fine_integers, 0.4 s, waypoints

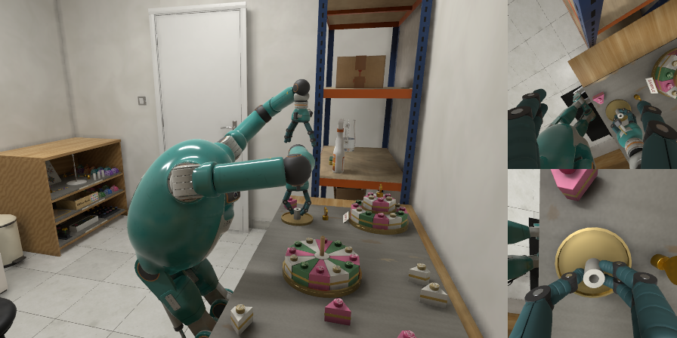R 397 90 51, 1 -1 -100, 99 15 1, 19, tips 0 -18 145, 12 17 146, -12 18 146. L 394 316 294, 0 1 -100, 80 -60 0, 126, tips 0 75 145, 12 -74 147, -12 -74 147. Base. Camera 446 -1154 541, -17 95 -25, 98 17 -1
39730,8974,5121,20395,23756,30,1865,0,-1799,14502,1151,1711,14601,-1152,1841,14636,39439,31625,29443,-28018,-14023,-120,12610,0,7513,14545,1152,-7405,14655,-1151,-7405,14655,0,0,0

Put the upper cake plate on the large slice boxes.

39906,8100,5990,20389,23765,25,365,0,-818,14163,1152,1080,14438,-1152,1043,14386,39470,31614,29454,-28017,-14022,-121,12610,0,7513,14545,1151,-7405,14655,-1152,-7406,14655,-2,-14,1
